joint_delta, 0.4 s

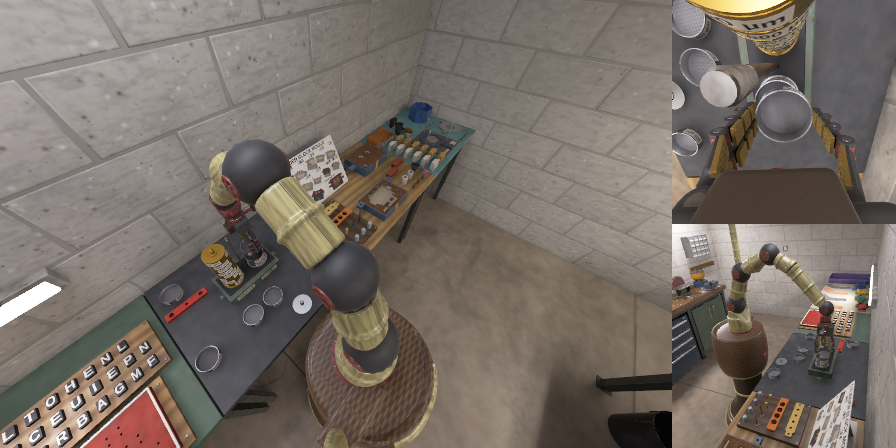R joints 3 22 31 83 0 44 -93, 636 -30 166, 0 0 -100, 100 0 0, 78. Torso joints 276. Base. Camera 27 134 961, 40 -48 -79, -77 -64 0

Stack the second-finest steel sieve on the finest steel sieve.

R495489507515502493504491 B500500500
